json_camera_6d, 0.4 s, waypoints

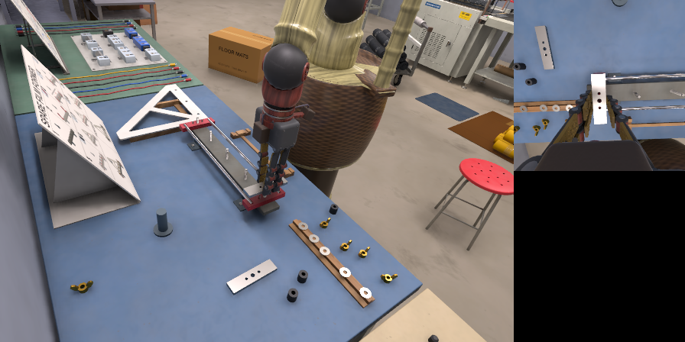R 23 24 768, -11 78 62, -55 -57 61, 27. Base. Camera 605, 11 -77 -63
{"arm": {"position": [0.023, 0.024, 0.768], "rotation": [-0.830, 0.277, -0.485, -0.548, -0.568, 0.614], "gripper": 0.027}, "base": [0.000, 0.000, 0.000]}

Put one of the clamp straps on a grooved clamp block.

{"arm": {"position": [0.024, 0.025, 0.772], "rotation": [-0.829, 0.278, -0.484, -0.549, -0.569, 0.612], "gripper": 0.018}, "base": [0.000, 0.000, 0.000]}
